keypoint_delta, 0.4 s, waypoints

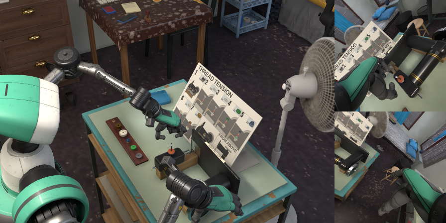R 122 873 613, 0 100 0, 87 0 50, 96, tips 15 -12 123, 21 106 124, 4 106 125, -13 107 122, -28 104 102. L 16 1036 1063, 0 100 0, -98 0 -18, 21, tips 16 -21 106, 17 -71 107, 6 -44 73, -10 -40 65, -21 -39 59. Base. Camera 1222, 0 65 76, 100 0 0

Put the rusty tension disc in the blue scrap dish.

R500499500499500501499500501 L504504497498501499507500501t501500500i500498500m500501501r500500501l500500501 B500500500
